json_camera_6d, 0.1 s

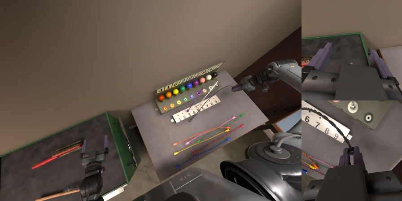R 628 -85 801, -22 27 94, 41 -85 34, 13. L -304 222 598, -27 -66 70, 96 -14 25, 94. Base. Head -25 68. Camera 903, 0 -37 -93
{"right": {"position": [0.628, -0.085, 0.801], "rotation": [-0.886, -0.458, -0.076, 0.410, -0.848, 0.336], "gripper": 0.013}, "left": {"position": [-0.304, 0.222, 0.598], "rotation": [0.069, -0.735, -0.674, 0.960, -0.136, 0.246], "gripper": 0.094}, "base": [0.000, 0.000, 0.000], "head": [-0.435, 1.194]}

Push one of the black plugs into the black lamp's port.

{"right": {"position": [0.624, -0.100, 0.815], "rotation": [-0.809, -0.570, -0.145, 0.509, -0.802, 0.311], "gripper": 0.000}, "left": {"position": [-0.304, 0.223, 0.598], "rotation": [0.069, -0.735, -0.674, 0.960, -0.136, 0.246], "gripper": 0.094}, "base": [0.000, 0.000, 0.000], "head": [-0.433, 1.194]}
